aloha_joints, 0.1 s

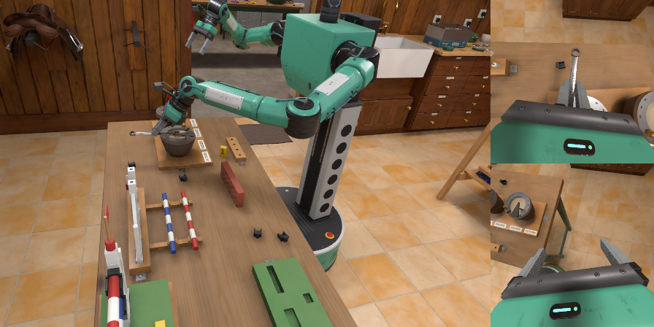R joints -1 71 27 135 -103 90 25, 457 -413 266, 56 12 -82, 20 -98 0, 110. L joints 77 26 -81 83 55 -60 -140, 777 61 126, 57 -23 -79, -38 -93 0, 13. Torso joints 657. Base. Camera 1030 1105 698, -43 -72 -55, -88 46 9
[1.346, 0.448, -1.422, 1.441, 0.955, -1.051, -2.445, 0.12, -0.021, 1.243, 0.467, 2.359, -1.790, 1.565, 0.439, 1.00, 0.657, 0.000, 0.000, 0.000]

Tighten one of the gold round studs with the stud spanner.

[1.360, 0.380, -1.442, 1.428, 0.856, -1.140, -2.231, 0.00, -0.023, 1.240, 0.468, 2.360, -1.792, 1.565, 0.439, 1.00, 0.658, 0.000, 0.000, 0.000]
